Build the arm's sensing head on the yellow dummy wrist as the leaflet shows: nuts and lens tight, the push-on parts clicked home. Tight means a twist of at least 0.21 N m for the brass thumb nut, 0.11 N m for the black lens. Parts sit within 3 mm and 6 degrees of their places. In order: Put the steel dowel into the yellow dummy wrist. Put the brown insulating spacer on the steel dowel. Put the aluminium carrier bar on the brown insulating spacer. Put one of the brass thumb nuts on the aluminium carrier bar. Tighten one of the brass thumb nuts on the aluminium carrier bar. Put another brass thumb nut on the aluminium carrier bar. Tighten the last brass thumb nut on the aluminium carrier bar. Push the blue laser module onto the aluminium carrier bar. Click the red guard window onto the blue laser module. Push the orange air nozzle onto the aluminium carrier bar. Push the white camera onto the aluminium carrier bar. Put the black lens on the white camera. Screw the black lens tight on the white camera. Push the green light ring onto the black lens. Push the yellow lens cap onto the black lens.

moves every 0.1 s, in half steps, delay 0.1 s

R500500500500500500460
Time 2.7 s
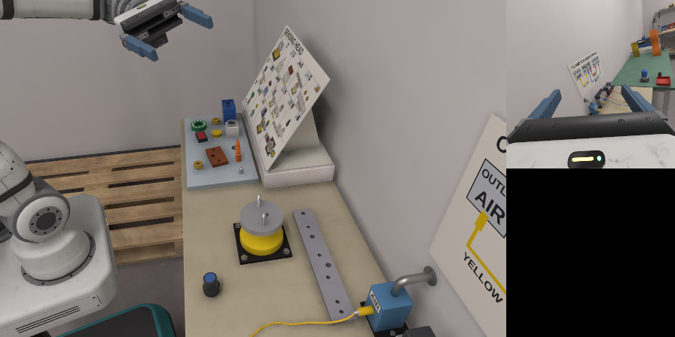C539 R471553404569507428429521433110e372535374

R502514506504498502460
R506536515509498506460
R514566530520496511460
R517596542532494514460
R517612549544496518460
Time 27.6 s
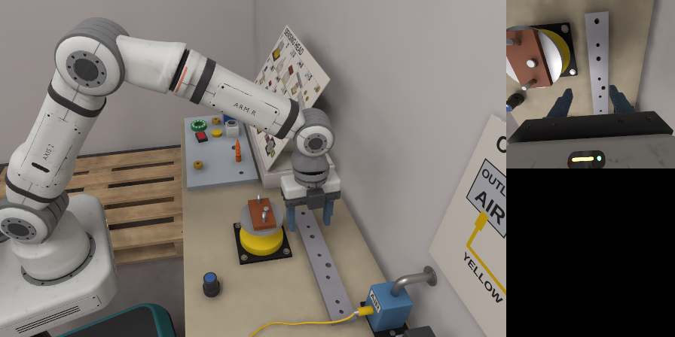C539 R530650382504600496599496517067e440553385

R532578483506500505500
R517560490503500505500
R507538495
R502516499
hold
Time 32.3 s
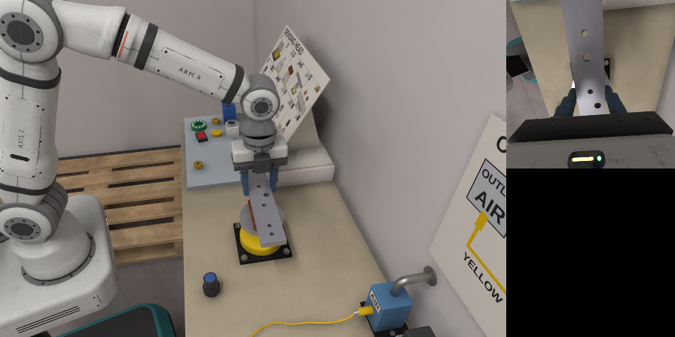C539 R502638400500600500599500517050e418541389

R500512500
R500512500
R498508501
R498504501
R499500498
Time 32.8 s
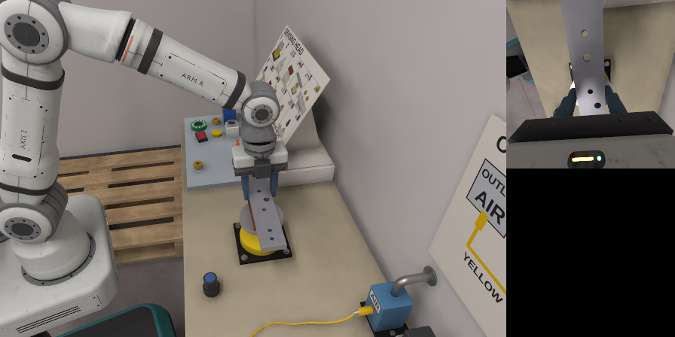C539 R502642400500600500599500517050e419541390

R499498498
hold
hold
R500504500
R500512500
R500516500
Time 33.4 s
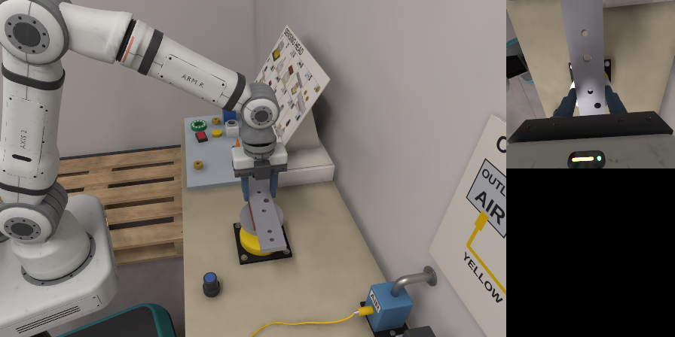C539 R502643400500600500599500517050e420542390

R500514500
R500510500
R500506500
R500502500
hold
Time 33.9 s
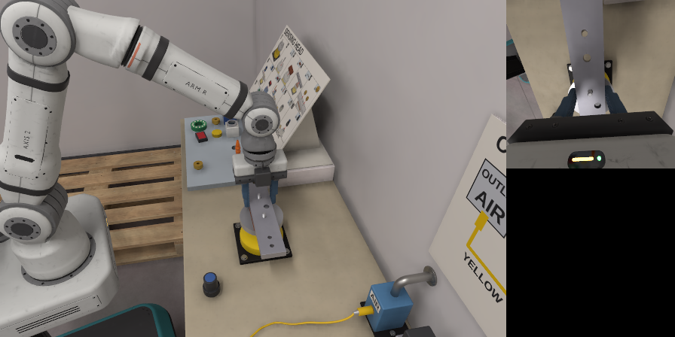C539 R502647400500600500599500517050e421542390

hold
R500500500500500500510
hold
hold
hold
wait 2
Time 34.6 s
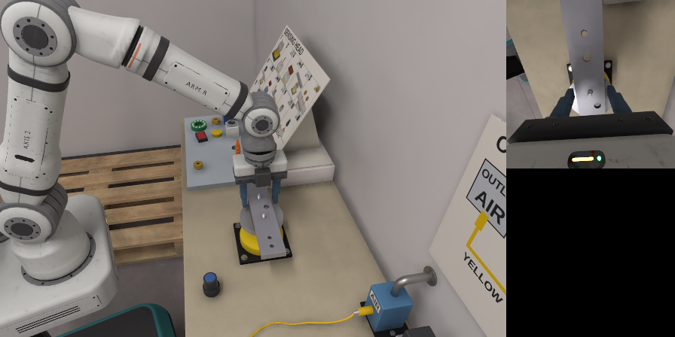C539 R502647400500600500599500517060e422543390

hold
R497492500
R498480501499498498484
R494464509500490493500
R488454521501478487500
R472460547501458480500
R459476570499440471500
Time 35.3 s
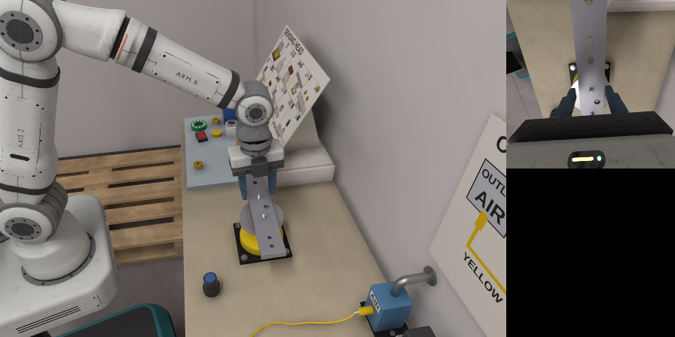C539 R500639403507600501596493528044e411539390

R452492578497432468500
R453502572496428471500
R455510568493426480500
R457514567489426488500
R456516566487426492500
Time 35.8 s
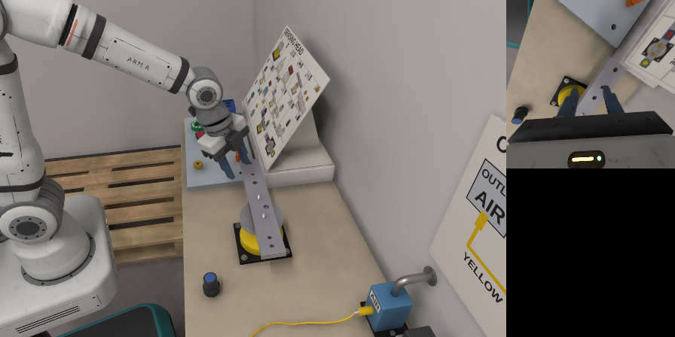C539 R489638421527596508559476577044e396535390

R455520564487426495500
R455522564485424496500
R455524564485424496500
R453528562484426499500
R452530561484426502500
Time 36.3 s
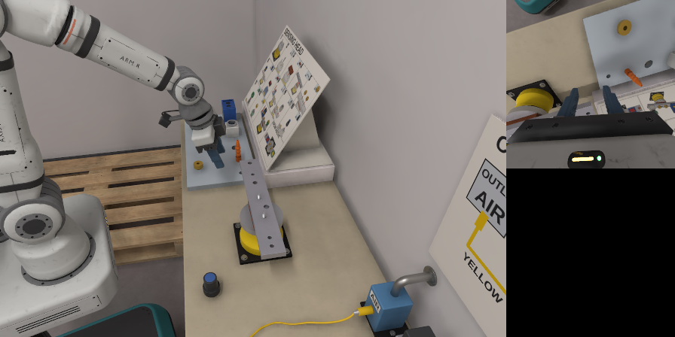C539 R476644439525596514493488599044e394535393

R451534562480426509500
R448538561477430516500
R448544561477434519500
R452548556481442518500
R466544539486460515500
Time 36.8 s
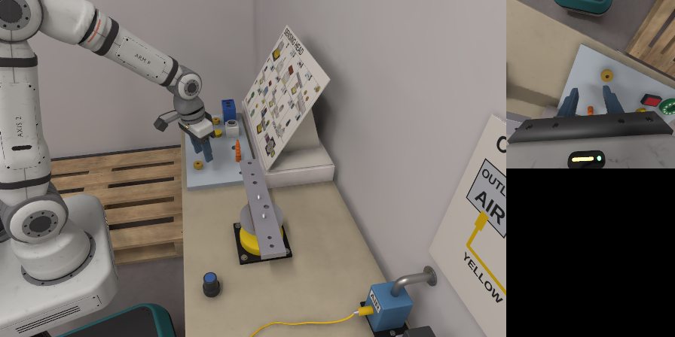C539 R461655457506600505428501570044e404539407

R481532518493478510500
R492516506498490504500
hold
R500500500
hold
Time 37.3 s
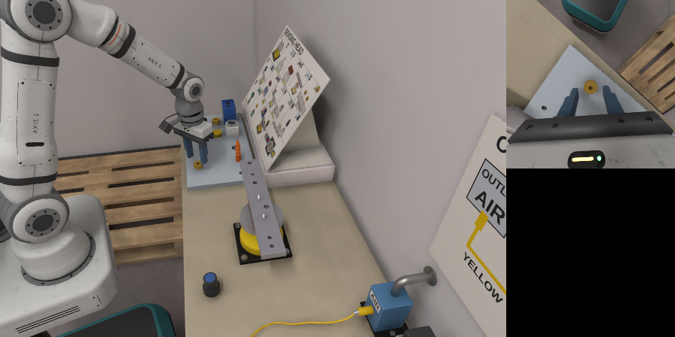C539 R457661461500600500418500557044e407541411

R500500500
R500508500
R500516500
R500522500
R500524500
R500520500
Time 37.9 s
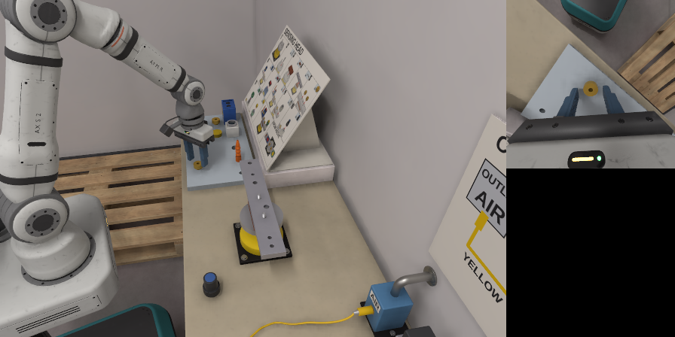C539 R457664461500600500418500558044e409542412

R500514500500500500460
R500508500500500500460
R500506500500500500460
R500504500500500500467
hold
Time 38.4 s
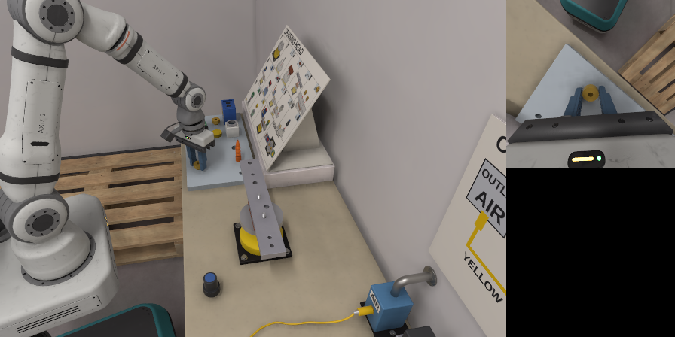C539 R457668461500600500418500558028e411543414

hold
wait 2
R500494500
R502484499
R507462493504494495500
R516444481509488489500
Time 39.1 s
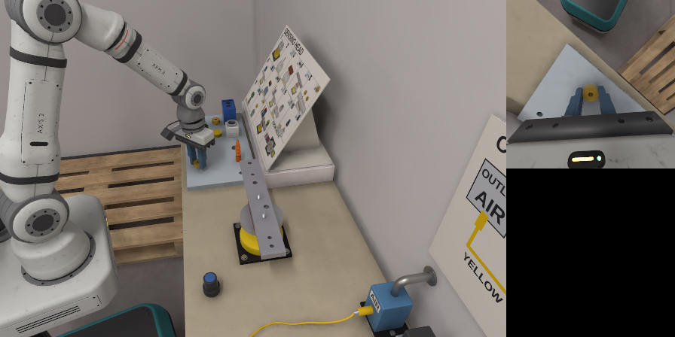C539 R457666461500600500418500557027e410542414

R529438468513484484500
R539440455512480479500
R546448451510478476500
R545454446507476475500
R549458441501474477500
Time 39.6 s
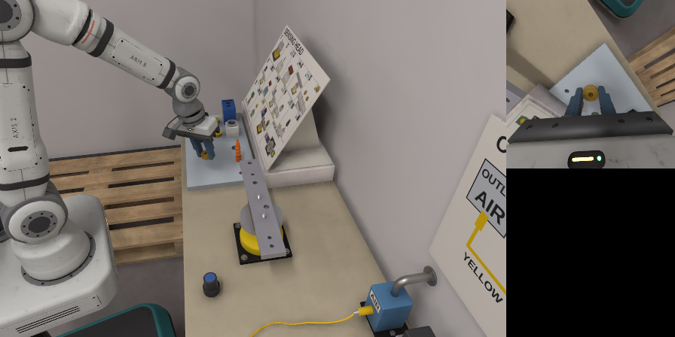C539 R467650450517598513410510542027e399537399

R552460434493472483500
R552464431488470486500
R554466430485470489500
R551468427484470492500
R553472426484470494500
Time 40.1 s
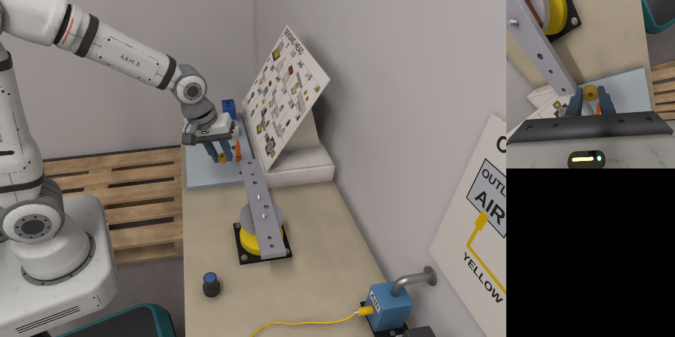C539 R481640432527596512404525515027e394535391

R550476428482472503500
R546480431482474513500
R545486432484476519500
R543490433487478524500
R542496434488480525500
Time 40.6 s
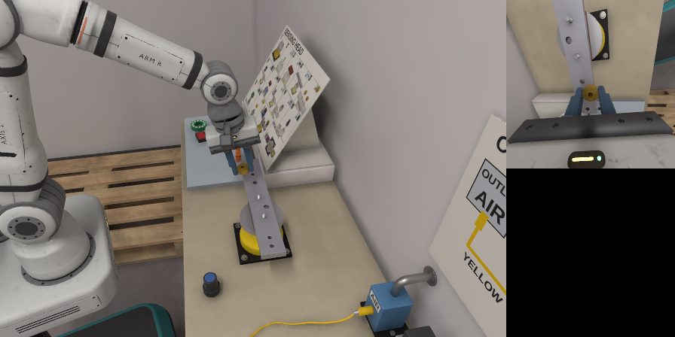C539 R495634411513599504402514484027e405537391

R541504437492482523500
R529512455496488515500
R514516475497492510500
R503510490
hold
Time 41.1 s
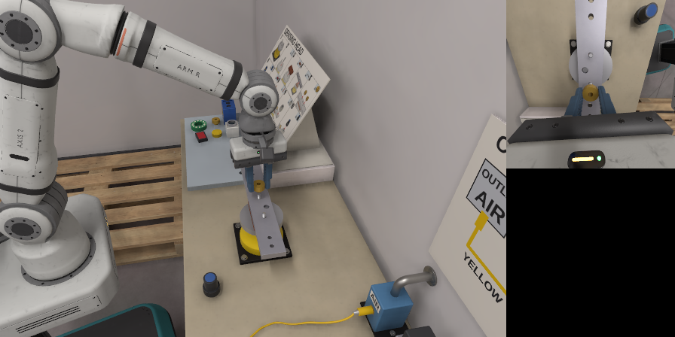C539 R502637401500600500404500473027e417541390

R500500500
hold
hold
R500504500
R498508501
R500512500
